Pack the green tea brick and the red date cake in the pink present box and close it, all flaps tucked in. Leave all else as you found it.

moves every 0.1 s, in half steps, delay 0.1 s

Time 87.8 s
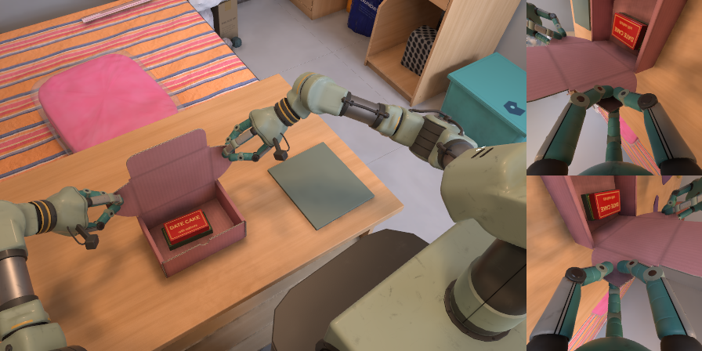C553 R485694419423561482436430533007t500491647i511506647m489506648e597673411 L425694382552562559500569428004t500507647i508496648m489493648e431667287

R503498492497518500500t500504500i494497499 L506498495498482499500t500485492i482510487m521512487
R503498490496526499500i494497499 L509498492498474496500t500485491i480510486m521512486
R504498485496534499500t500505497i492496495m510494496 L511496488498464496500
R506498482496540499500t500509493i486492490m516490491 L514496488498458496500
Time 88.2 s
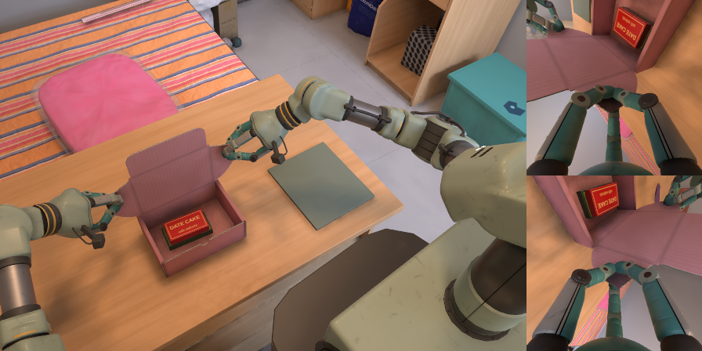C553 R485694418422561488440431540004t500494647i508505648m487508647e598674411 L425694382547562563507569428000t500505646i508498647m491494647e431669283

R506498479494544501500t500514490i480489485m522487486 L515496487498454496500
R504498478494546501500i480490486 L518496486498454496500
R503498477497548500500t500513492 L520498487500454497500m519513487
R501498476497548500500m519488487 L524496488500454497500e508516460
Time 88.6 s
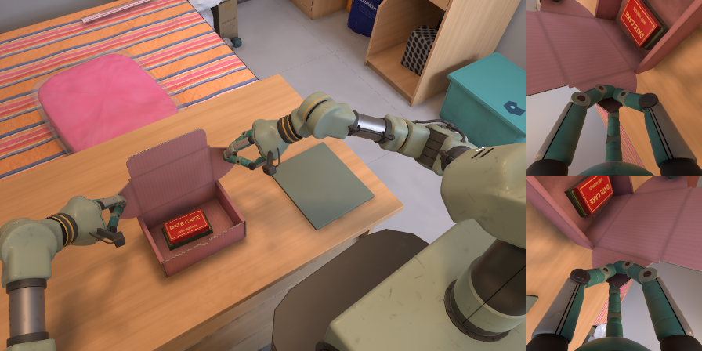C553 R485694415421561507452433556000t500496645i508502647m490506647e599678408 L427694380529562573529567431000t500505646i508499647m491494647e431672271

R498496473499548502500 L527496491500454497500e512520471
R495496471497548500500 L532496491500452497500
R491496468496548502500e431548455 L535498494500454497500
R488496466495546504500 L539498495501454496500
